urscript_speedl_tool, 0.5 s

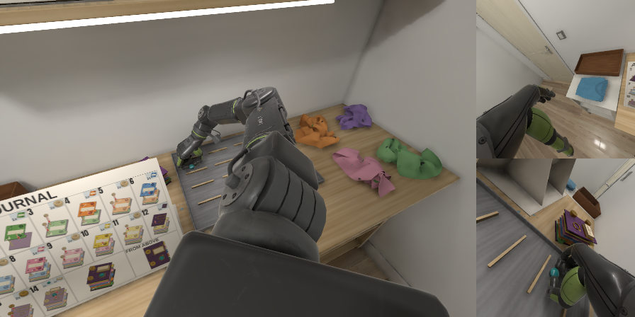R -186 615 572, 0 100 0, -87 0 -50, 8, tips 18 30 106, 18 62 108, 6 44 69, -10 40 61, -21 40 55. L -517 99 -174, 0 100 0, 97 0 -26, 96, tips 15 12 123, 21 -106 124, 4 -106 125, -13 -107 122, -28 -104 102. Base. Head -75 45. Camera 623, 0 70 71, 100 0 0

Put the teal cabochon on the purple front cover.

speedl(in_tool([0.000, 0.009, -0.102, 0.00, 0.00, 0.00]), a=5) # right
rq_move(255) # right
set_thumb([0.000, 0.000, 0.000]) # right
set_index([0.000, 0.000, 0.000]) # right
set_middle([0.000, 0.000, -0.008]) # right
set_ring([0.000, 0.001, -0.008]) # right
set_little([-0.001, 0.003, -0.006]) # right
speedl(in_tool([0.000, 0.000, 0.000, 0.00, 0.00, 0.00]), a=5) # left
rq_move(0) # left
set_thumb([0.000, 0.000, 0.000]) # left
set_index([0.000, 0.000, 0.000]) # left
set_middle([0.000, 0.000, 0.000]) # left
set_ring([0.000, 0.000, 0.000]) # left
set_little([0.000, 0.000, 0.000]) # left
set_base([0.000, 0.000, 0.000])
set_head([0.00, 0.00])
